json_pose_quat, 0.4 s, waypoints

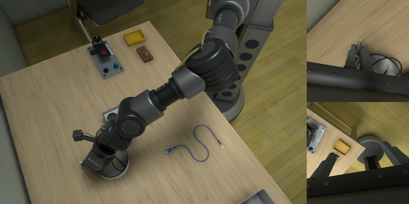R 523 71 250, 0 0 -100, 0 -100 0, 110. L 438 839 84, 51 27 -81, -11 -92 -37, 10. Camera 186 1012 871, 10 -49 -87, -98 -20 0
{"right": {"position": [0.523, 0.071, 0.250], "rotation": [0.000, 1.000, 0.000, 0.000], "gripper": 0.110}, "left": {"position": [0.438, 0.839, 0.084], "rotation": [0.170, -0.947, 0.103, -0.252], "gripper": 0.010}}

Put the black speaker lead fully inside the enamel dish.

{"left": {"position": [0.387, 0.850, 0.077], "rotation": [0.132, -0.953, 0.184, -0.202], "gripper": 0.000}}
